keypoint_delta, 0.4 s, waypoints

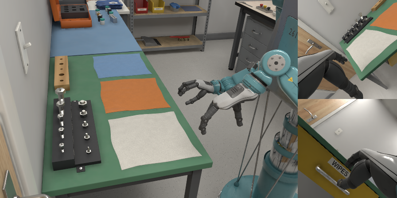R 184 655 1065, -79 58 -21, -56 -82 -15, 49, tips 15 14 125, 21 78 126, 5 78 125. L 227 487 646, 0 100 0, 97 0 25, 96, tips 15 12 123, 21 -106 124, 4 -106 125. Base. Camera 1430, 2 53 85, 100 -4 0

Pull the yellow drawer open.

R493540500478475494500488500t500506500i500493500m500495500 L500500500 B500500500
